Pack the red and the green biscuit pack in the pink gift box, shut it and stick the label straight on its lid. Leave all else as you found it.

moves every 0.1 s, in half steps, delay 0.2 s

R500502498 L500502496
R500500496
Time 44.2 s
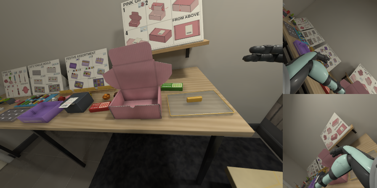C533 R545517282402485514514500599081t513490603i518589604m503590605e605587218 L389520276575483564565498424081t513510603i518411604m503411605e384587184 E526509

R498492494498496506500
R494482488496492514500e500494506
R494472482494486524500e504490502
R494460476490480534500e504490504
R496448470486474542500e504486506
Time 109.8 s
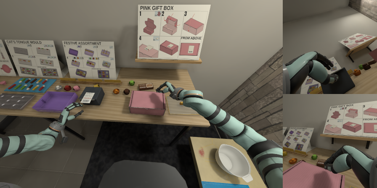C549 R524602346429567523508476597000t512535603i518541605m503541605e607596265 L410618324553544573497587450025t513479604i517442606m504442605e367558251 E504542

hold
R502500498 L502502508
L503504526
Rt500501499 L504504536
L504504536
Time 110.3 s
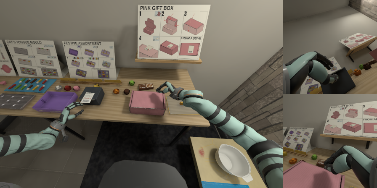C549 R524602346429567523508476597000t512535603i519541605m503541605e607596265 L410618327553543573497587450025t513479604i517442606m504442605e368559252 E504542

L504502532
L505500528
L503500518
L502500508
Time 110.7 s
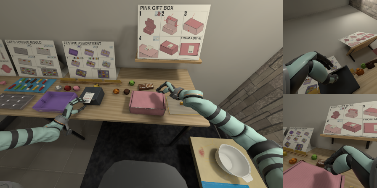C549 R524602346429567523508476597000t511534603i519540605m503541605e607596264 L410619336554543572497587450025t513479604i517442606m504442605e369562255 E504542

hold
Ri500501500
Lt500495500i500506500m500505500
hold
Lt500495500i500507500m500505500
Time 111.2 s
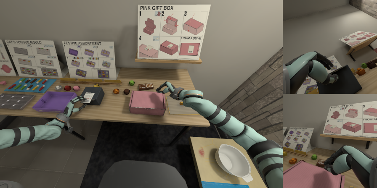C549 R524602346429567523508476597000t511534603i518540605m503541605e607596264 L410619336553544573497587450025t513479604i517442606m504442605e369562256 E504542

Lt500496500i500507500m500505500
Lt500496500i500507500m500505500
Lt500496500i500507499m500505500
Lt500496500i500506499m500506500
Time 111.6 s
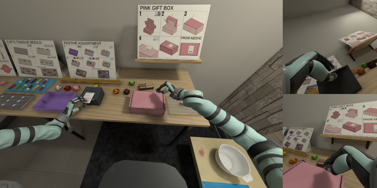C549 R524602346429567523508476597000t511534603i518540605m503541605e607596264 L410619336553544573497587450011t513473604i517451606m504449606e369562256 E504542

Lt500496500m500506500
Lt500495500m500501499
Lt500497499i500502499m500502498
Lt501492497i500505498m500504497
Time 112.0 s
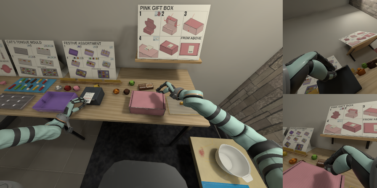C549 R524602346429567523508476597000t511534603i518540605m503541605e607596265 L410618336553543573497587450002t513470605i517457605m504452607e369562256 E504542

Lt501488495i499508496m500506497
L500496498
L500488498t501490496
L500478498
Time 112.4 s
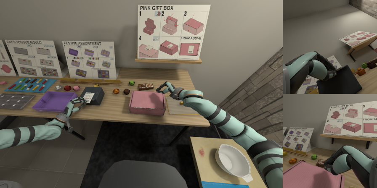C549 R524602346429567523508476597000t511534603i518540605m503541605e607596265 L410618336553543573497587450000t513467604i517458605m503453605e369562256 E504542

L500472498i500509496m500503499
L500468496t501493497i500508497m500501500
L500466494t501494498i500507497
R502502498 L502464494t501495498i499506498
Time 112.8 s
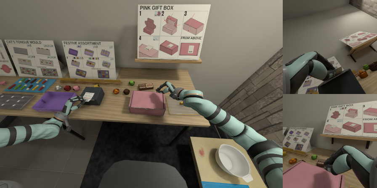C549 R524602346429567523508476597000t511534603i518540605m503541605e607596264 L410613336553544573497586450000t513466603i517458604m503456604e368557254 E504542

Ri501502500 L502462494
L500458492m500501500
L500454490
L502464490
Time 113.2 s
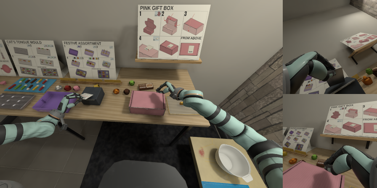C549 R524602346429567523508476597000t511534603i519540605m503541605e607596264 L410605335553544573497586450000t513467603i517459605m503455604e367549252 E504542

L502484494
hold
hold
L538494500500500498500
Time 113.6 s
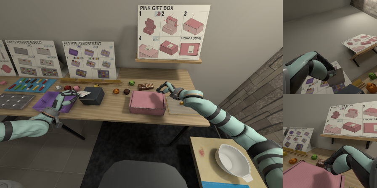C549 R524602346429567523508476597000t511534603i519540605m503541605e607596265 L410599334553544573497586450000t513467603i517459605m503455605e367545250 E504542

L576490500500498496500
L594492497502496496500e507526526
L602494497502496494500
L606496499500496492500
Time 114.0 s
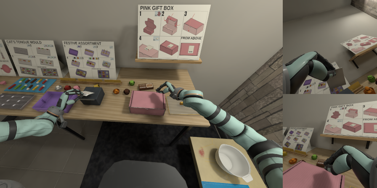C549 R524602346429567523508476597000t511534603i519540605m503541605e607596265 L423597335553542574500587450000t513467603i517459605m503455605e367549253 E504542

L604496499500496492500t501492498i500507497
L604494497502496494500t501491497i500508496
L604492497502496494500t501490497i500509496
L604490495500496494500t501489496m500502499e541564552
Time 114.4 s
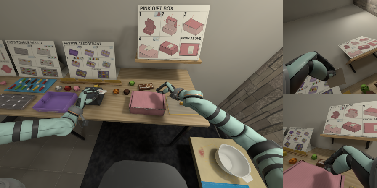C549 R524603346429567523508476597000t511534603i519540605m503541605e607596264 L444596337553539576507587451000t512467603i517459605m503455605e371562262 E504542

L604488493500496496500
Ri500501500 L604494493500498496500
L604502491500498496500
L602510491500496496500
